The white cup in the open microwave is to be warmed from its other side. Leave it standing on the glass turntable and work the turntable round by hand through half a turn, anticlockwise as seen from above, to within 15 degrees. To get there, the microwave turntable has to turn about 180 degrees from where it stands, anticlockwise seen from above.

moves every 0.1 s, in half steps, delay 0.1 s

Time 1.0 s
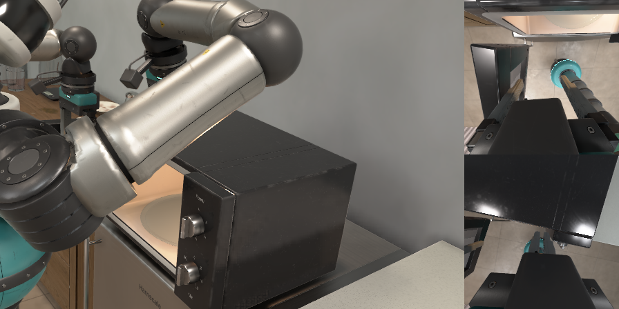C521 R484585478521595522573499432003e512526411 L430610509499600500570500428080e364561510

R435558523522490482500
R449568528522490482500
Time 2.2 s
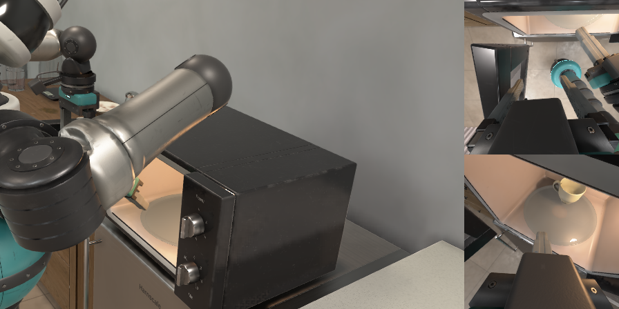C521 R467633508530567567591500460000e494547442 L430610509499600500570500428080e364561510

R501538589509478499500e511576505
R496524583506480498500e499556506
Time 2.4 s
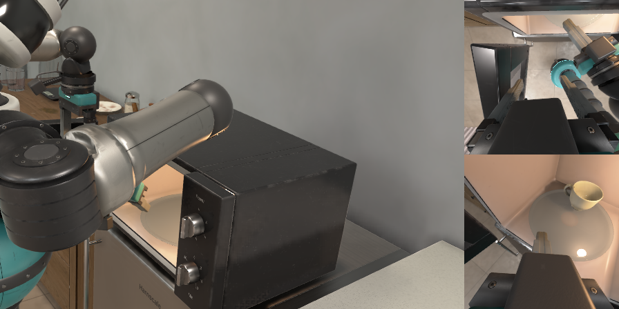C521 R467639518525565572595500467000e495556443 L430610509499600500570500428080e364561510

R493512568503482498500e496544505
R496506551502488499500e497534502 Le500500500
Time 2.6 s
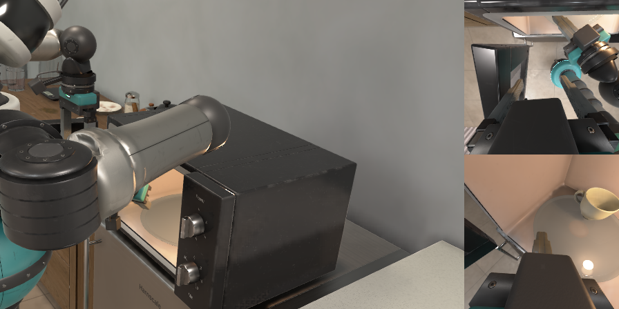C521 R466641526520564575597500474000e495563444 L430610509499600500570500428080e364561510

R500502532501494502500
hold
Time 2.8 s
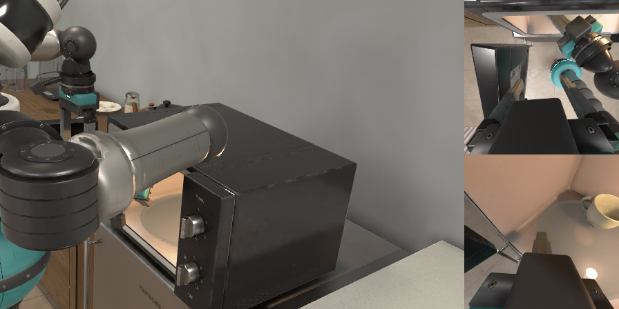C521 R466641531517563575598500478000e494566444 L430610509499600500570500428080e364561510

hold
hold
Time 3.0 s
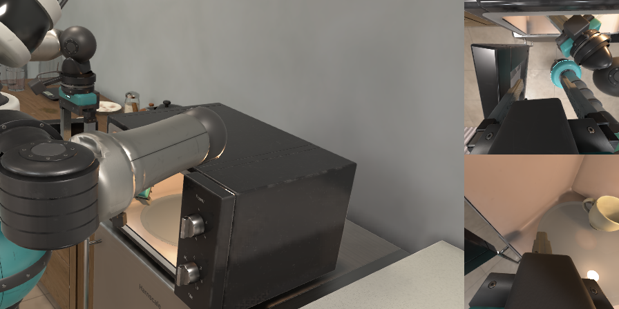C521 R466642532516563576598500479000e494567444 L430610509499600500570500428080e364561510

R503502501
R508514504
R515528507e504528495
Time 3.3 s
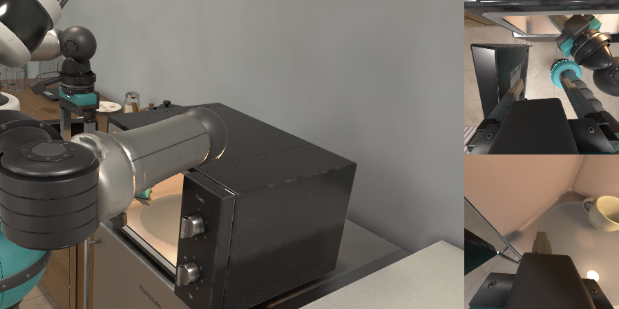C521 R466642532516563576598501478000e494567444 L430610509499600500570500428080e364561510

R512530506e504538495
R506522498502502499500e504532495
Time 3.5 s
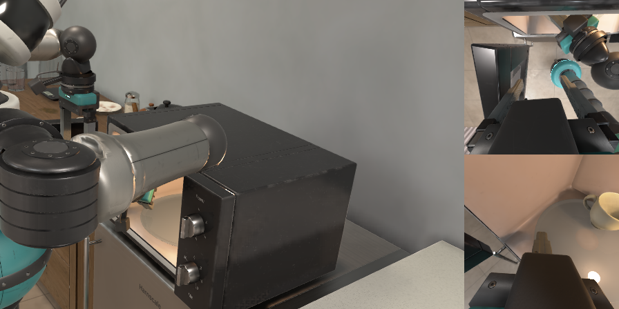C521 R468645532516563576598500478000e494570444 L430610509499600500570500428080e364560510

R502512482500508500500e503518498
R503506462500518500500e505508497
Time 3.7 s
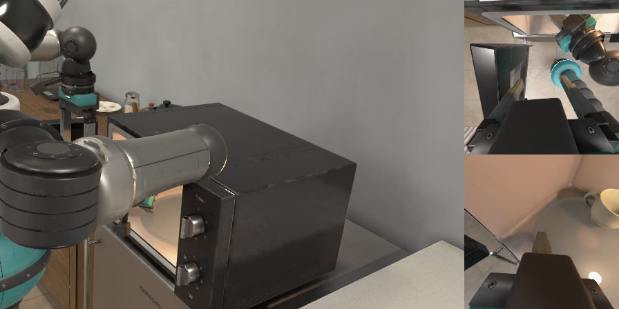C521 R468647532518562576597500477000e494574443 L430610509499600500570500428080e364561510

R508506448498524501500e507508495
R514506442498528501500
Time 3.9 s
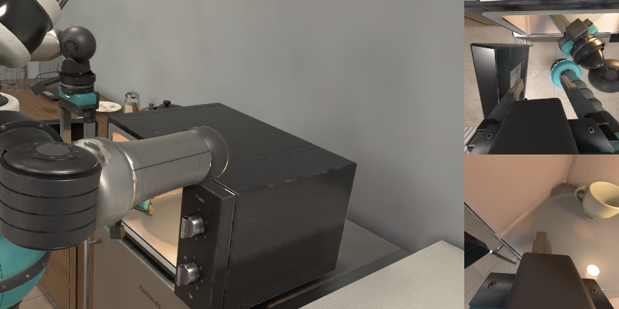C521 R468647527523562575595500470000e495574443 L430610508499600500570500428080e364561510

R523506435497532499500
R533506431497536499500e505500497
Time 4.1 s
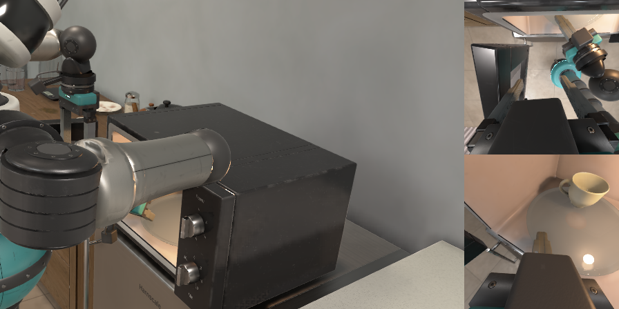C521 R470647521531562572592500460000e496575442 L430610509499600500570500428080e364561510

R544506433498538501500e508500494
R553506439498538501500e513502491
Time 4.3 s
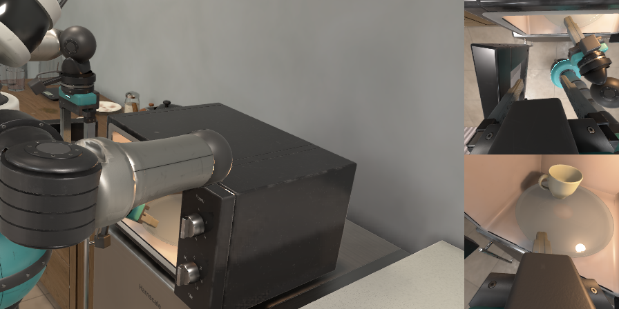C521 R473647514540562567586500449000e497575442 L430610509499600500570500428080e364560510

R561506448498538501500
R564506456498536501500
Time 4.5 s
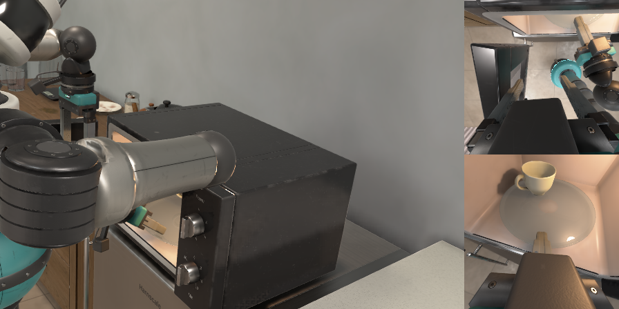C521 R479647508549562561578500437000e498575441 L430610509499600500570500428080e364560510

R567506466498534501500
R563506476498532501500
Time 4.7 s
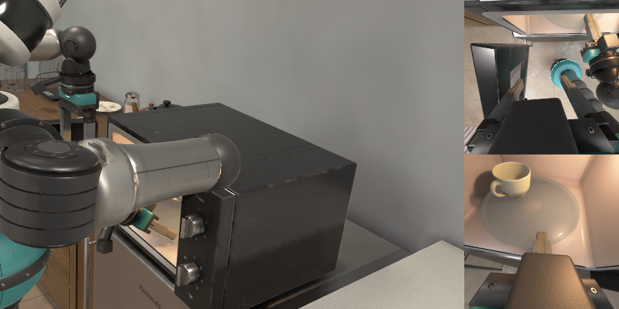C521 R486647504556562555569500428000e500576440 L430610509499600500570500428080e364560510

R556506486498528501500
R545504491498522501500
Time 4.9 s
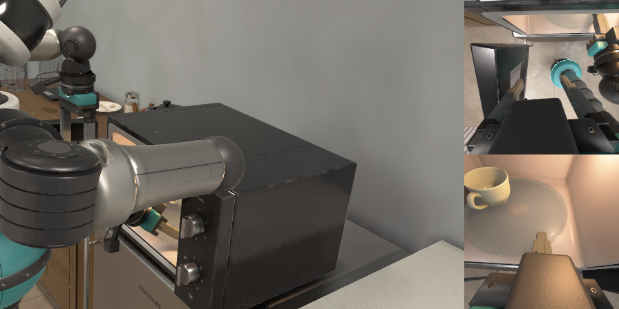C521 R492647502562562548561500421000e501576438 L430610508499600500570500428080e364560510

R522494492
R494482492498498501500
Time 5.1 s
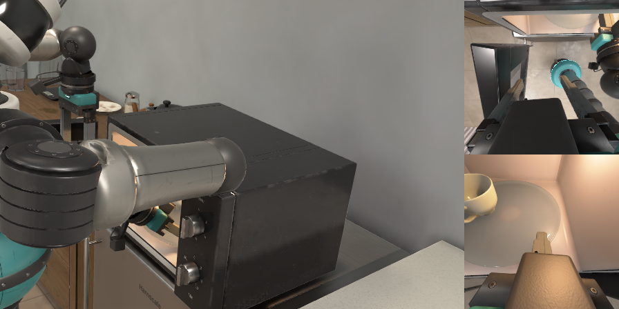C521 R496647501565563543555500417000e502576438 L430610509499600500570500428080e364560510

R458478500500482500500
R431486509500468500500
